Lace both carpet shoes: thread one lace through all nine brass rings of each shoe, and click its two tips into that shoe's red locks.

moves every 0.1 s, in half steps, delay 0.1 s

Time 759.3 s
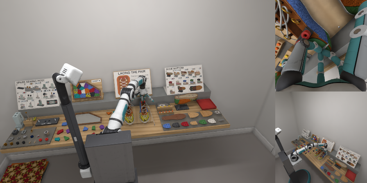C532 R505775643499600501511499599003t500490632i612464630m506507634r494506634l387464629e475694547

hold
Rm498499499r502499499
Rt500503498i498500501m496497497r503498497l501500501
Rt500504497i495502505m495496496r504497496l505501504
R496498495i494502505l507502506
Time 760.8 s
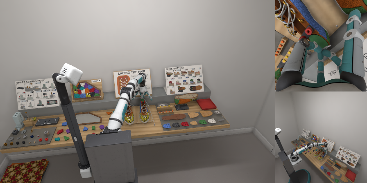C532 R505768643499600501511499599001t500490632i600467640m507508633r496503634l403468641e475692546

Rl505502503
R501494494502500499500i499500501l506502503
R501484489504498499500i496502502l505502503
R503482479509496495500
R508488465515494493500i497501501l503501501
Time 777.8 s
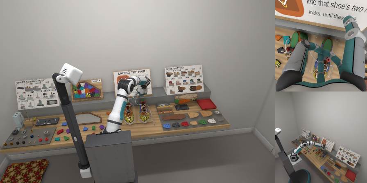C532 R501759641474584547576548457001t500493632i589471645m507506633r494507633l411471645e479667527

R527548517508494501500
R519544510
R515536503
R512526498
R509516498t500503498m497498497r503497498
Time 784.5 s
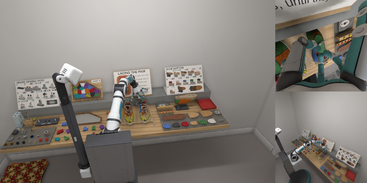C532 R501768642539592500547480414013t500486632i612463629m508511633r491512632l387464629e462684544

R500512497
hold
hold
hold
hold
R508502501499500498500
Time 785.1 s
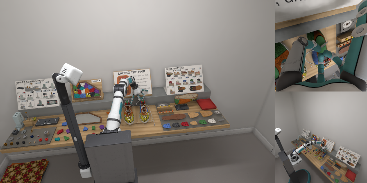C532 R501771642539592500548480414013t500486632i612463629m508511633r491512632l387464629e462684545

R517504504500498497500
R518508503500498497500
R513510500
R507512499
R502510499
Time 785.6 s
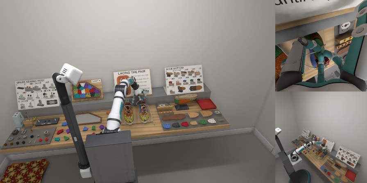C532 R504773643540591500548479415013t500486632i612463629m508511633r491512632l387464629e463686546

R500506497
hold
Rt500501501m499499500r501499501
Rt500504501m497496500r502497501
Rr502497501
Rt500505500m497496500r503496500
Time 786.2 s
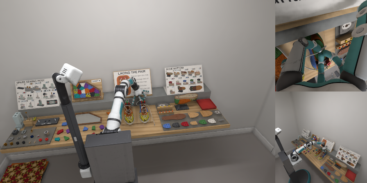C532 R505775643540591500548479415008t500488633i612463629m507510633r493509633l387464629e463687546

Rt500505500m496495500r503496500
Rt500501500m495495501r501499500
Rt500502498i500500501m498498497r502499498
Rt500504495i497501503m497497495r503497496l504501504
Ri494502505l506502505
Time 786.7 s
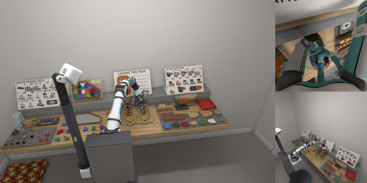C532 R505774643541591500548479415003t500491634i613463629m506507635r493507633l387464629e463687546

R499492498t500505496i494502505m496496496r504497497l506502505
R500482497i494502505l506502505
R500472497t500504497i494502505m497497497l506502505
R500470497i494502504r503498498l506502504
R502472499i494502504l506502504
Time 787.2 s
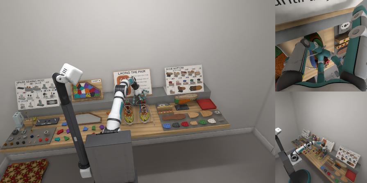C532 R505771643541591500548479415003t500491633i604466637m506507633r493507633l397467637e463685545

R502478499i494502504
R500486497l504501502
hold
hold
hold
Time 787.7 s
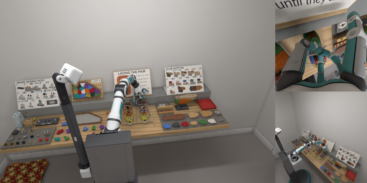C532 R505767643541591500548479415003t500491633i597468641m506507633r493507633l404469641e463684545

hold
hold
R502498499
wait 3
R500488497502502499500t500507495i501500499m495496495r505495496l498499499
R501476494504504502500t500511491m493492492r507492492l499500500
R502476493511510507500t500513489i497501501m492490490r509490490l503501502
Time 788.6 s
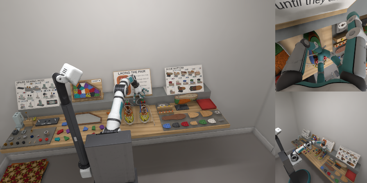C532 R505766643541591501547479414002t500491633i597469641m506507633r493507633l403468641e463683544

R504482489519518513500i495502503l506502503
R506488485525526521500i495502503
R506488482531532529500t500514488i496501503m491490490l504501502
R508488478538540536500i497501502l503501502
R508488475543546545500t500515486m490489488r510488488
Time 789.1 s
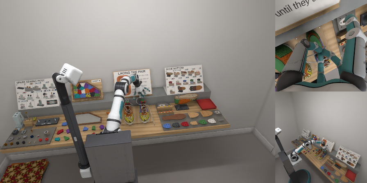C532 R505762640525596514528506404002t500491634i592470644m506506633r493507633l408470644e467671535

R511486473541548552500t500517484m490488487r511487487
R511488473537546555500m490488486r511487486
R510490474534542557500t500518483m489487486r512487486
R510490474530538558500t500518482m489487485
R510490474525534562500
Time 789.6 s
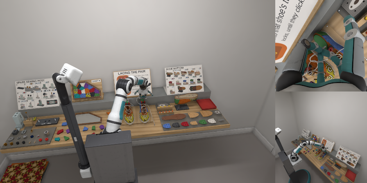C532 R507760635495591541480539410001t500492634i590471645m506506633r493507633l410471645e473662523

R508490475523528562500
R508490478519522557500
R507492481514516551500
R506494485509510542500
R503500487507506530500
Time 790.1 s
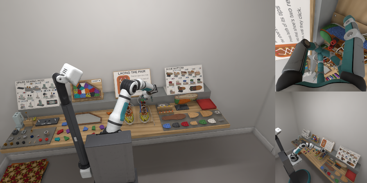C532 R509757629462569562438531428001t500492634i590471645m506506633r493507633l410471645e484662518

R501508492504504517500t500515485i499500500m491489488r510488488l502500500
R499520493500502510500t500513487m492491490r509490490
R497524497i499500500l501500500
R499524498501500502500l499500500
R499514498
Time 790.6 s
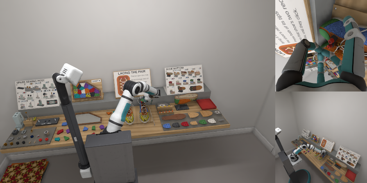C532 R509760628456562564432524431001t500492634i589471645m506506633r493507633l412471645e487665519

hold
hold
hold
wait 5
R499500498499504498500
R500502497497508497500
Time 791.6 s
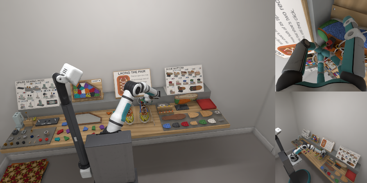C532 R509763628457562565431524431001t500492634i589471645m506506633r493507633l411471645e487665520

R500506497497508497500
R499508498497506497500
R500510500499504498500
R500508500
R500504497
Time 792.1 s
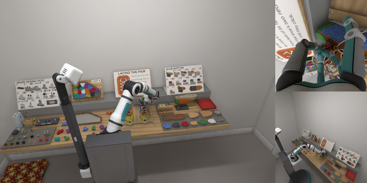C532 R509765629461564566429524434001t500491634i589471645m506506633r493506633l411471645e486665519

Rt500514487m491490490r510489490
Rt500516485m490489488r511488488
Rt500517483m489488486r512487486
Rt500518482m489487485
hold
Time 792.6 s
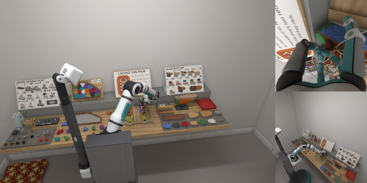C532 R509765628461564566429524434001t500491634i589471645m506506633r493506633l411471645e486665520

hold
R497504497
R497508497
R499510498
R499512498
R497514497
R497516497499500498500
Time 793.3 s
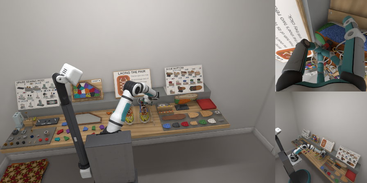C532 R509766629461564566429525435001t500491634i589471645m506505633r493506633l411471645e487665520

R497518497
R496514498
R497512497
hold
hold
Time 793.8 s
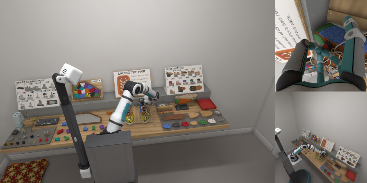C532 R509767628462564566429525435001t500491634i589471645m505505632r492506632l411471645e487666520

R497508497
R497504497
R497500497
R497498497i501500500m490488486
Rt500513487i507498497m493492490r509492490l494498497
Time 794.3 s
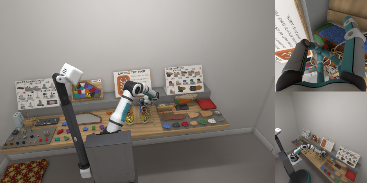C532 R509767628462565566429525435001t500491634i589471645m505505632r493506632l411471645e487666520

Rt500502494i515495491m499501496r503500496l487496492
Rt500494498i518494488m504507500r498506500l482494488
R499498498t500492499i513496491m504508501r498507501l485495489
Rt500492501i511496491l490497493
Rt500497501l494498496
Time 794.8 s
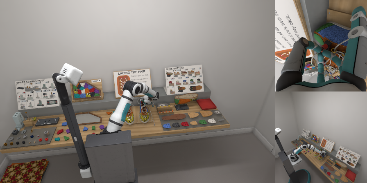C532 R509767628462565566429525434013t500485632i608465634m509511632r491511632l393465634e487666520

Ri504499496l496499497
R500496497t500501500l497499498
R502490490
R506482485
R509470482
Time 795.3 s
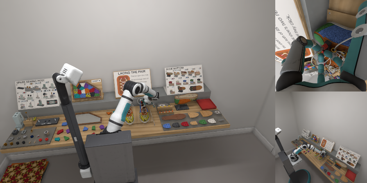C532 R510767628462565566429525434016t500484633i612464629m509513633r491513633l387463629e487665520

R507462481
R507462484
R505470488
R503482495
R500492497
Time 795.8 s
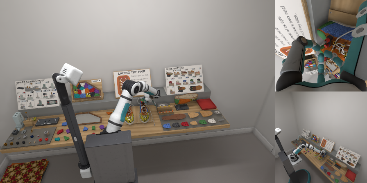C532 R512759624462565566429525434016t500484633i613464629m509513633r491513633l388464630e485661515

hold
hold
hold
R501486494t500501499m499499499r500499499
R502472490t500503498i498500502m498497498r502497498l500500499
R505458488t500501500i500500501m500499500r500499500l499500499
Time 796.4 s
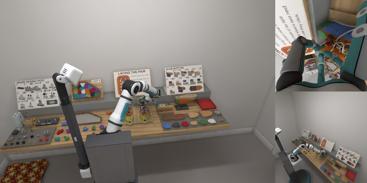C532 R512756624462565566429525434016t500484632i613464629m509513632r491513632l389464630e485659513

R506452485t500503499i498501502m499498499r502498499l500500499
R506454485502498499500t500505497i494502505m497496497r503496497l501500501
R506464485500496497500t500500501i501500499m500500501r500500501l496499496
R507482484502492490500i502499498l496499496
R508502478503484482500m501502502
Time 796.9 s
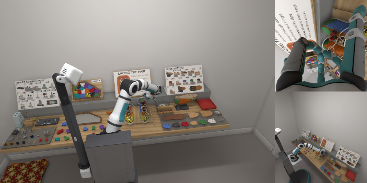C532 R514746620462565566430526433009t500488631i607465634m508510632r492510631l391465633e482656509

R510522468503476472500i504499496l496499496
R512534461503468463500i506498494l496499496
R514544452503456456500i505498495
R518550446503448451500
R520554442502442449500i502499498
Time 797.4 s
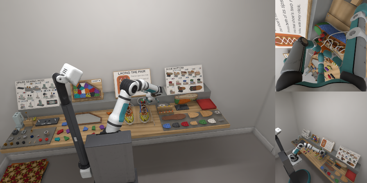C532 R518755610466575557465546418012t500486633i609464633m508511633r492511633l391465633e483655508

R518556441502438449500
R520558442500434453500
R518558441500432456500i504499496
R520558442497430459500
R520556442497428461500
